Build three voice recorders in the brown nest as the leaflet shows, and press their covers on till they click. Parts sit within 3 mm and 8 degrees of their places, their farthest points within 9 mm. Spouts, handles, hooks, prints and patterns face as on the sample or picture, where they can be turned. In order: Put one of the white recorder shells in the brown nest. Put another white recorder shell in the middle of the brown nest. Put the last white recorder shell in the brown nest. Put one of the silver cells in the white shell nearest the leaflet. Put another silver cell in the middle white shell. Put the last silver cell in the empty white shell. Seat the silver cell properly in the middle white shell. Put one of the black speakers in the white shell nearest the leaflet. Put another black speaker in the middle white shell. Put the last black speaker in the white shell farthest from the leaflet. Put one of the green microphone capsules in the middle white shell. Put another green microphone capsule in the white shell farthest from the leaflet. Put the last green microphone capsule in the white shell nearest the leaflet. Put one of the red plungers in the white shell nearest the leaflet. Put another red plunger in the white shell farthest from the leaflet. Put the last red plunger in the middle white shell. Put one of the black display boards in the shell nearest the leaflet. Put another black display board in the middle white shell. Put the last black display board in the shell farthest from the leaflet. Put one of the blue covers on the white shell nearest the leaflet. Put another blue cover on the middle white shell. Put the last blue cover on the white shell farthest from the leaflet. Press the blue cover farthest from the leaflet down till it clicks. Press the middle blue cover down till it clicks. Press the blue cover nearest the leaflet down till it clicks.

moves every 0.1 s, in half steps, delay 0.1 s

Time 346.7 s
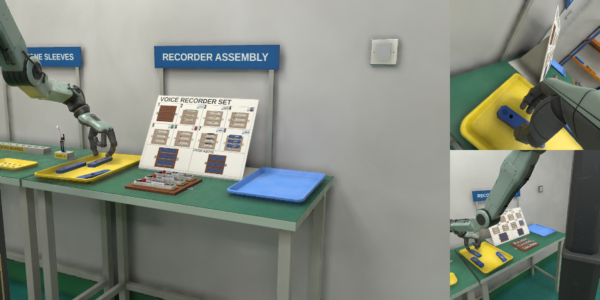C511 R375591689500600500597500474039t520527649i530585650m508585650r487548580e336509611

R501506498
R501512498
R501522498
R500526500
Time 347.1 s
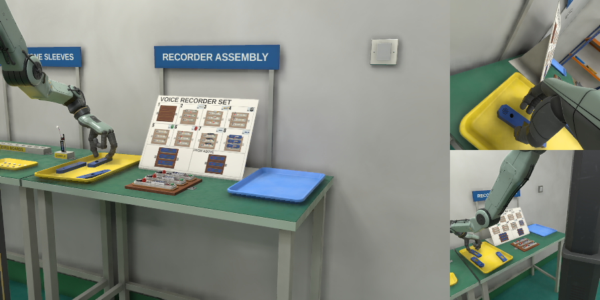C511 R376593689500600500596500474039t520527649i530585650m508585650r487548580e336509611

R500522500
R499512502
R500504500
hold
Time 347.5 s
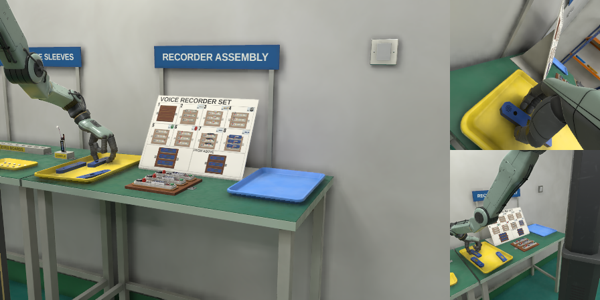C511 R376597689500600500596500474039t519527649i530585650m508585650r487548580e337507613

Rt500501500i500499500m500498500
Rt500505500i500495500m500495500
hold
Ri500495500m500495500
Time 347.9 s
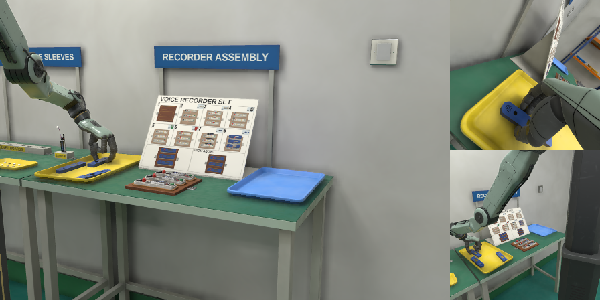C511 R376597689500600500597500474034t519529649i530583650m508582650r487548580e337507613

Rt500505500i500495500m500495500
Rt500500499i500495500m500495500
Rt500502500i500499500m500499500
Rt500506499i500499499m500499499r500500498
Rt501512498i500498499m500498499r500500496
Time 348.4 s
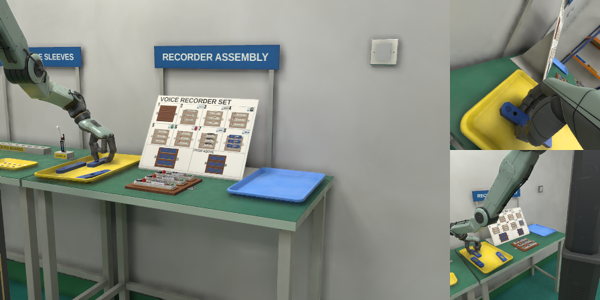C511 R376597689500600500596500474030t519529649i530578650m508578650r487548580e337507613

Rt501512497i500496499m500496498
Rt501512497i499495499m500495498r500500496
Rt501511498m499494498r500500497
Rr500500497
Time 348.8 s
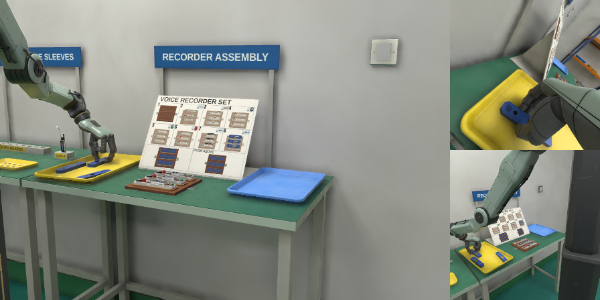C511 R376597689500600500597500474028t520532648i531579650m509579650r487548576e337507613

Rr500500497
hold
Ri500494499r500501497
R500494500
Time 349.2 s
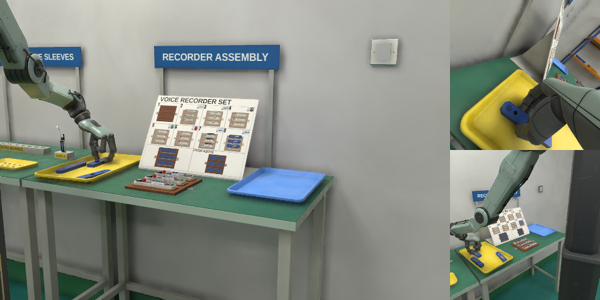C511 R376597689500600500596500474028t520532649i530579650m508579650r487548572e337507613

R501484498r500501497
R505466496500496500500
R512450489500492500500r500501498
R529454476499486502500
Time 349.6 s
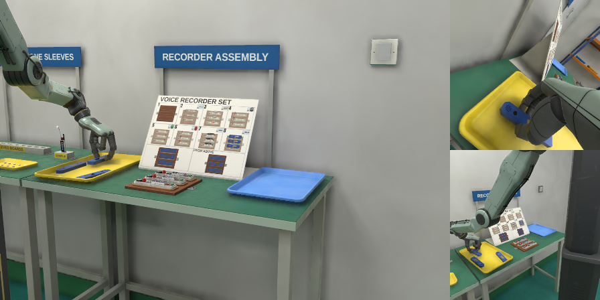C511 R376593689500600500597500475028t520532649i531579650m508578650r487550569e337510610

R544464464499478502500
R556474453500472500500r500502499
R572486440501462498500
R584496429501454498500
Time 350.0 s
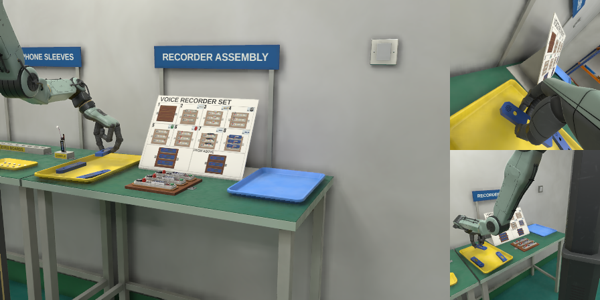C511 R385584681499600500600501490028t520532649i531578650m508578650r487551568e339519596

R588500424500452500500
R587500426501454498500
R581500431501458498500
R576500435499460497500
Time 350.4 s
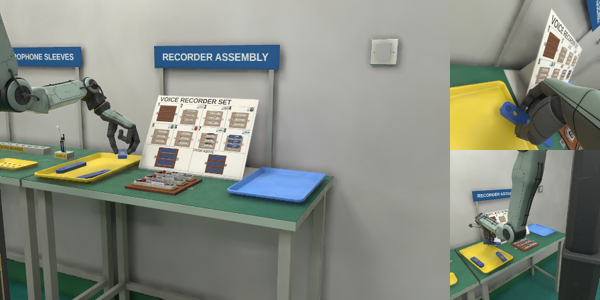C511 R404584665499600500597501526028t520532649i531578650m508578650r487552567e341526575

R573500439499462497500
R569500441501464498500
R567500444501464498500
R566500446501464498500
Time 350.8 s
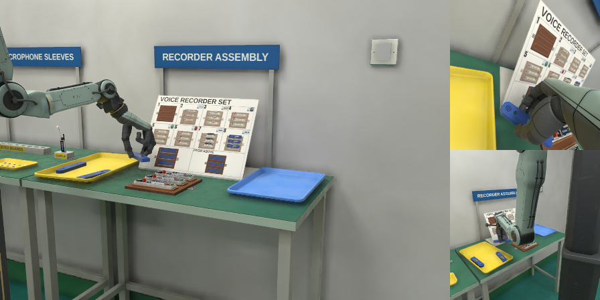C511 R420584652500600500585500553028t520532649i531578650m508578650r487552567e343528565

R563500446498466499500
R563500446498466499500
R566500446499466497500
R567500444501464498500
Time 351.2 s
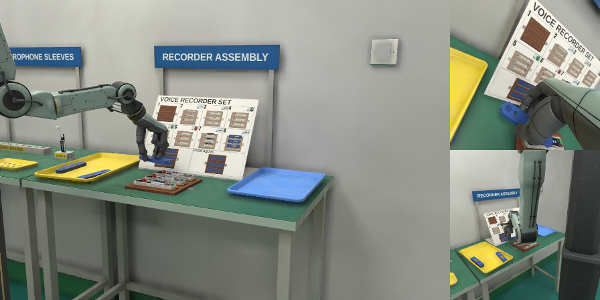C511 R435584640500600500567500574028t520532649i531578650m508578650r487552567e349528563

R563504446500466500500
R557512452498470499500
R540516467498478499500
R518516484498490499500
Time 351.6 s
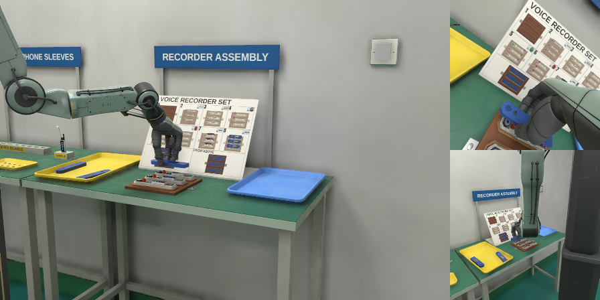C511 R449585628501600500546499589028t520532649i531578650m508578650r487552567e360525563

R505512493498496499500
R500506500
hold
R500500500
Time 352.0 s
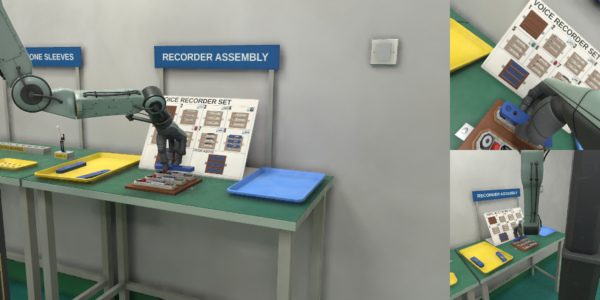C511 R451588626501600500541500591028t520532649i531578650m508578650r487552567e364524563

hold
Rt500511497i499494498m500496498
hold
hold
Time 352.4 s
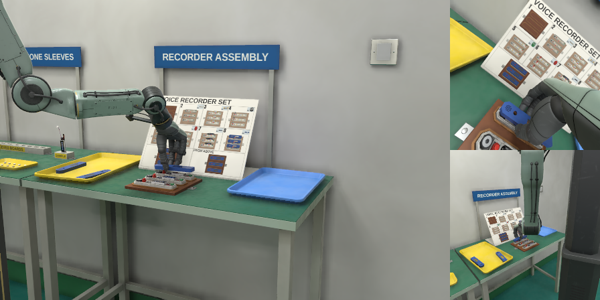C511 R451588626501600500541500591028t520532649i531578650m508578650r487552567e364524563

hold
R500504500501500503500
R498508499502498504500
R501512498
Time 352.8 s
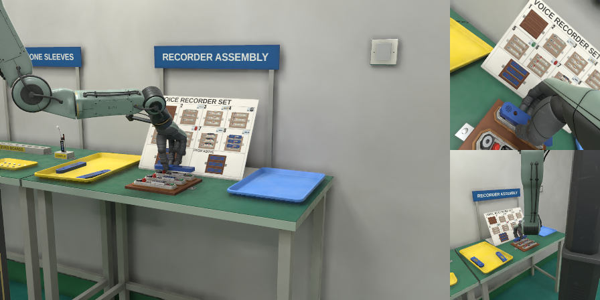C511 R451588626500600500541500591028t519532648i531578650m508579649r487552567e364524563

R501514498
R498512499
R498510499
R500508500
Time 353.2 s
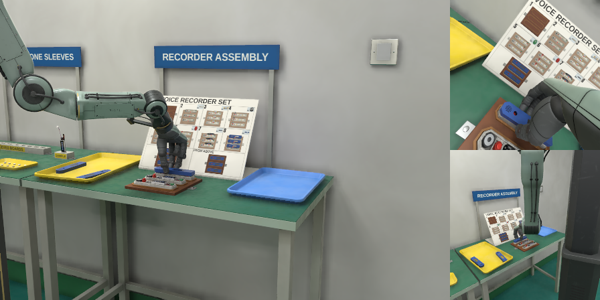C511 R451591625499600501540500591028t519532648i531578650m508579649r487552567e365523563

R500506500
hold
Rt502511498m500495499
hold
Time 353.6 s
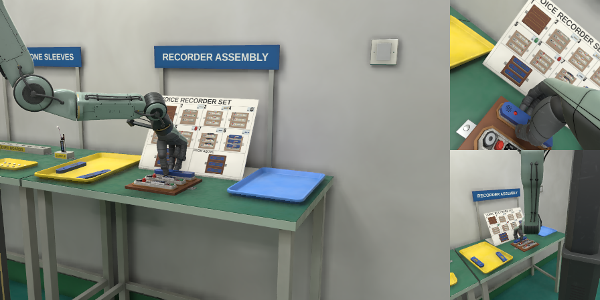C511 R451592625499600501541500591028t519532648i531578650m508579649r487552567e365523563

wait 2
Rt501508498i499496499m500497499
R499502502t500503500i500499500m500499500
Rt500499500i500501500m500501500
R500502500
Ri500501500m500501500
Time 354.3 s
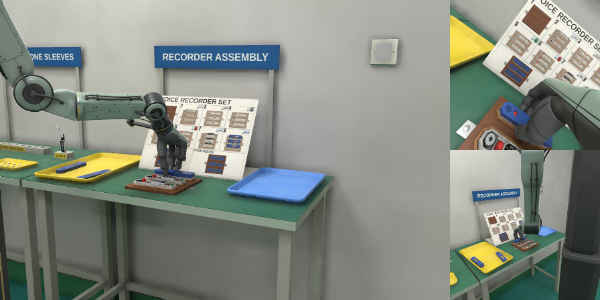C511 R451592625499600501541500591030t519530649i531579650m508579650r487552567e365523563

Rt500499500i500501500m500501500
Rt500497500i500503500m500503500
R500500500t500496500i500503500m500504500
R500492500t500498500i500503500r500499502
R497480501500502500500t500501500r500498506
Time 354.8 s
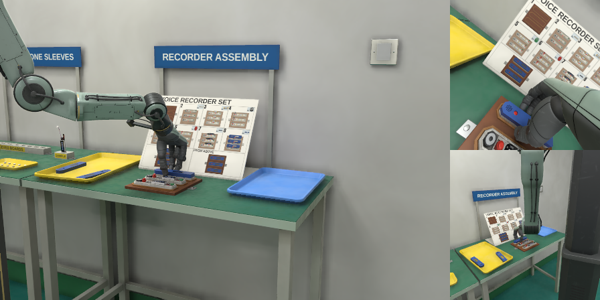C511 R451593625499600501540500591037t519527649i531582650m508583650r487552567e365523563

R486466500500510500500
R471458500500520500500r500499506
R451468501500532500500r500499506
R435484499500542500500r500499506
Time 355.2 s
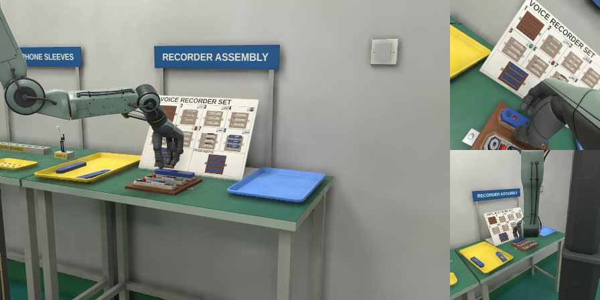C511 R448586625499600501548499588036t519528649i531584650m508584650r487550573e359525562

R431494499500546500500r500499504
R432498500500546500500r500499502
R437502500499544502500
R438502502499542502500
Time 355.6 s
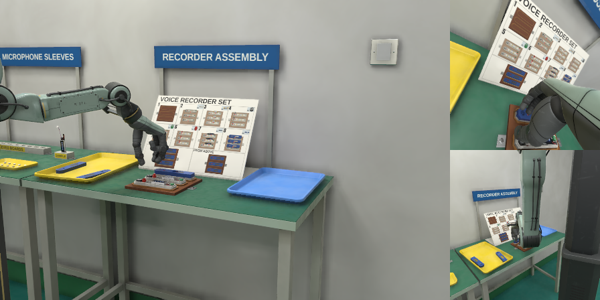C511 R432584625500600501577499564036t519528649i531584650m508584650r487549579e341529556

R438502502500542500500
R440502500500542500500
R438500499499544502500
R437500500499544502500
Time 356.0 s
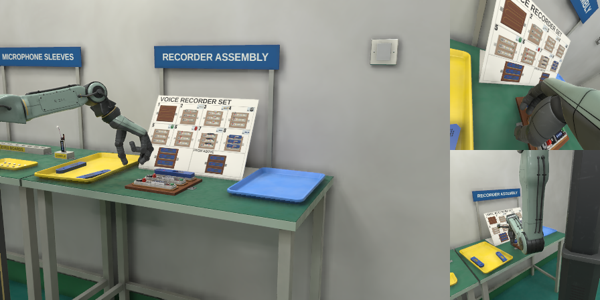C511 R418584625500600501594499535036t519528649i531584650m508584650r487548579e331530549

R437502500499544502500
R432502500499546502500
R428502499499550502500
R425502500499554502500
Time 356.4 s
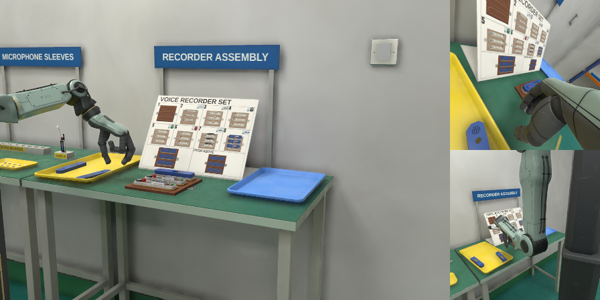C511 R403584625501600501600499500036t519528649i531584650m508584650r487548579e328530546

R420502501499556502500
R417508501498556503500
R431522502499548504500
R450534499499536504500
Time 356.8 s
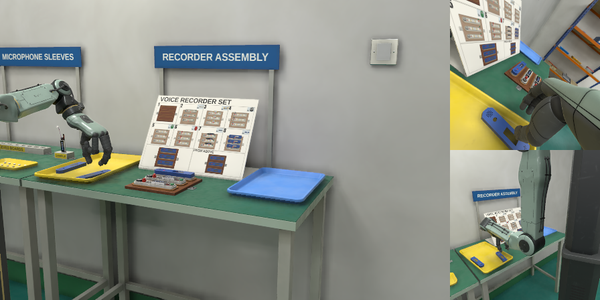C511 R386585625502600501591498459036t519528649i531584650m508584650r487548579e331530550

R471532500499520504500
R487522501
R497510501498502503500
hold
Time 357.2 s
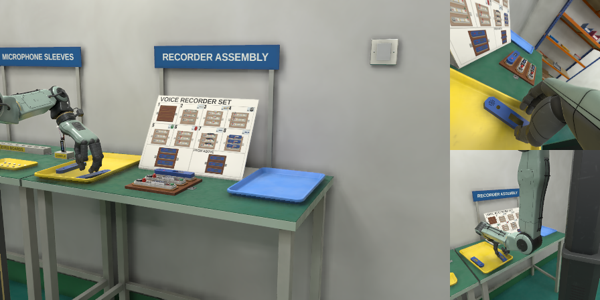C511 R380591625501600500585499448036t519528649i531584650m508584650r487548579e331530553

hold
hold
hold
R503502499499500497500
R506502502496500492500
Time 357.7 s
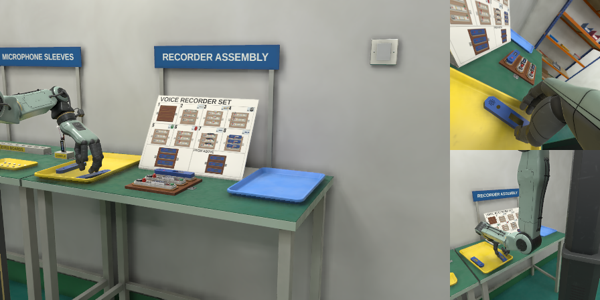C511 R380591625501600500585499447036t519528649i531584650m508584650r487548579e332530554

R512502503490500483500
R519502504485500475500
R522504503482500473500
R521504505482500473500
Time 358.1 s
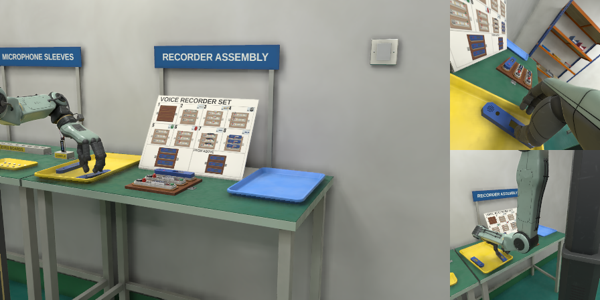C511 R385591625515598491584483448036t519528649i531584650m508584650r487548579e332530557

R515504503487500479500
R508504503493500488500
R504508498t501500500
R502512497
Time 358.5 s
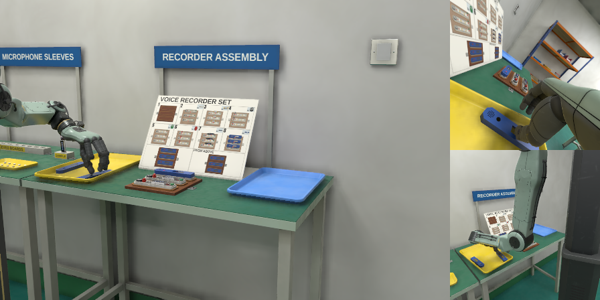C511 R388591626528595483580468450035t518529648i531584650m508584650r487548579e333529563

R502514497t502499500
R502516497
R498516499t502497501
R493514503
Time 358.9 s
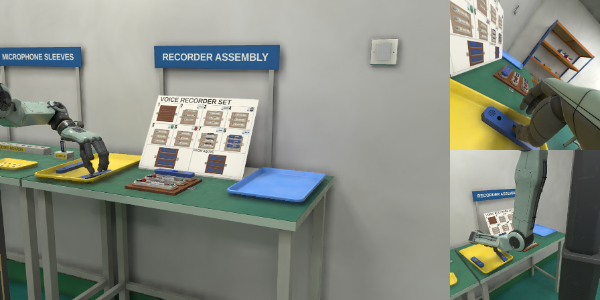C511 R387592626527595484581468450033t518532647i531584650m508584650r487548579e333529564

R486514507t502494502
R480512511t502491502
R482510512t502487503
R487508508t501484503
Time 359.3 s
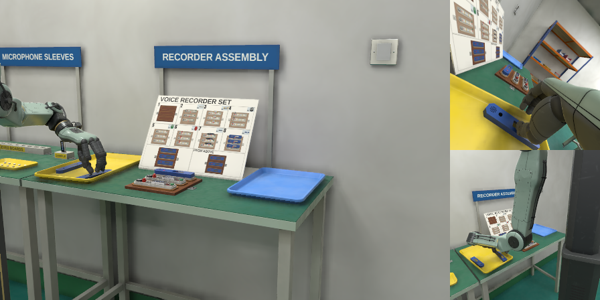C511 R384592628528595483580468450027t520538647i531584650m508584650r487548579e332529565

R492502504t501482503
R496498499t500481503
R498494499t499482502
R499490502501500503500t498485502
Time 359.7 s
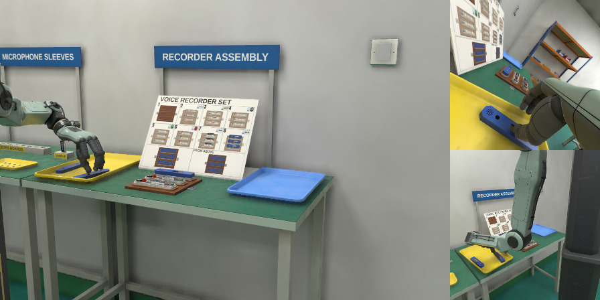C511 R383591628528595483580468450036t522529649i531584650m508584650r487548579e332529566

R498492511505498511500
R498494518513498521500t499498500
R498496525519500530500t499509499
R498500528521500534500t500511499
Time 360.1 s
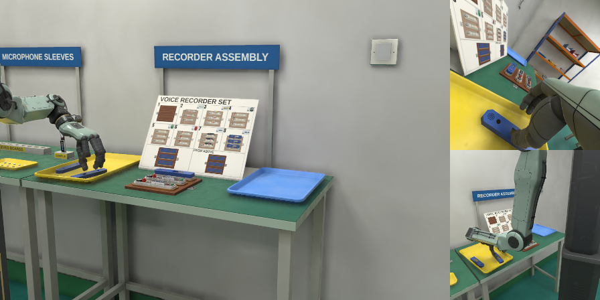C511 R382590632517598490584480449047t520518650i531584650m508584650r487548579e332529565

R500504522516500526500t500509499
R499506512509500516500
R498504506
R501500503502500501500
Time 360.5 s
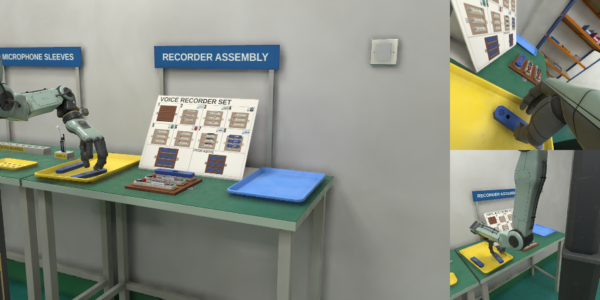C511 R381591636500600500585500448037t520528649i531584650m508584650r487548579e334529565

R500500500
hold
hold
hold
R499506504t500499500i500502500m500501500
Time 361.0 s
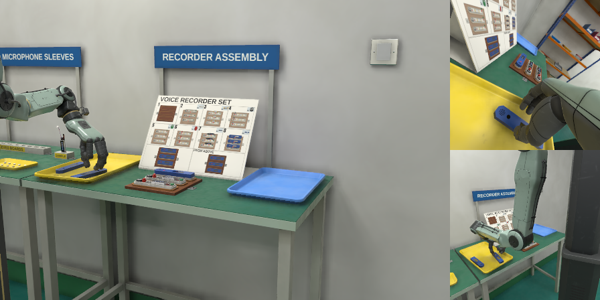C511 R381591636500600500585500448037t520528649i531584650m508584650r487548579e334529565

R498514506
R498522506m500501500
R500528507500502500500
R499522504
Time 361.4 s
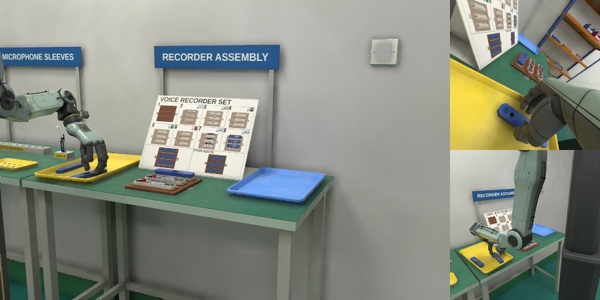C511 R381595637500600500585500448039t520527649i531585650m508585650r487548579e334529566

R500512500
hold
hold
R500502500
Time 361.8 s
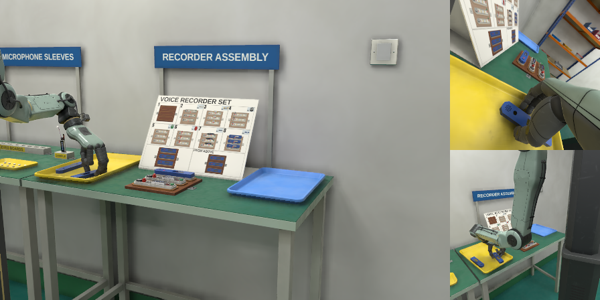C511 R381597638500600500585500447039t520527649i531585650m508585650r487548579e334529567

Rt500505500i500497500m500496500
Rt500506500i500495500m500495500
Rt500506500m500495500
Rt500506500i500495500m500495500
Rt500506500i500495500m500495500
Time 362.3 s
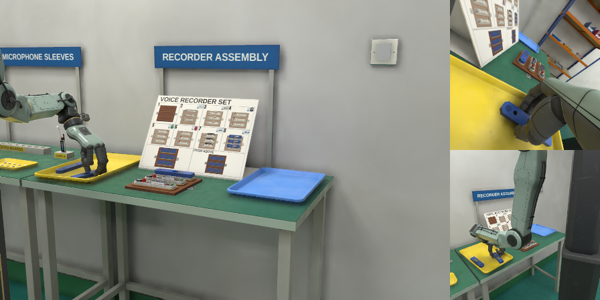C511 R381597638500600500585500447032t520530649i531581650m508581650r487548579e334529567

Rt500501499i500495500m500500499
Rt500505499i500499500m500498499
Rt500510497i500498499m500497498r500500498
Rt501514497i499497499m500494499r500500496
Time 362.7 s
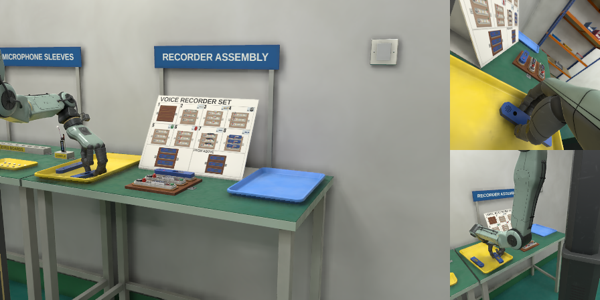C511 R381597638500600500585500447030t520530649i531578650m508579650r487548579e334529567

hold
Rr500500496
Ri500495499m499495498r500500497
Rr500500497
